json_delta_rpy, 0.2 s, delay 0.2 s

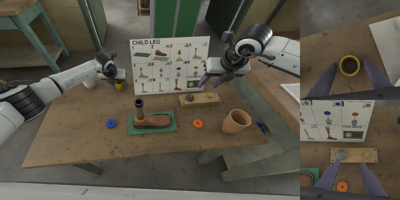R 548 -240 178, 34 0 -94, 0 -100 0, 55. L 686 214 24, 41 0 -91, -1 -100 0, 72. Base. Head 2 53. Camera 144 3 579, 61 2 -79, 4 -100 0

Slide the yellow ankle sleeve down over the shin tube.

{"left": {"position": {"x": -0.1, "y": 0.0, "z": 0.0}, "rotation": {"roll": 0.0, "pitch": -0.3, "yaw": 0.0}, "grip": 0.25}}
